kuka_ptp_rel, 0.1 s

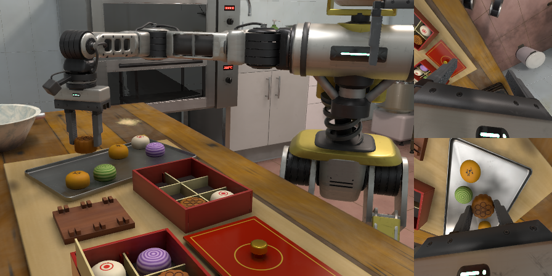R joints 91 96 -88 91 -90 93 -9, 321 -570 98, 0 -1 -100, 6 -100 1, 48. L joints 125 23 -92 89 122 -102 69, 398 68 312, 0 0 -100, 0 100 0, 110. Torso joints 335. Base. Camera 1115 -53 386, -92 -27 -30, -28 96 1

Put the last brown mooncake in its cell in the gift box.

R: PTP_REL {A1 -0.39, A2 -0.44, A3 0.64, A4 4.13, A5 0.44, A6 0.22, A7 4.59}
R: GRIP(47.1)
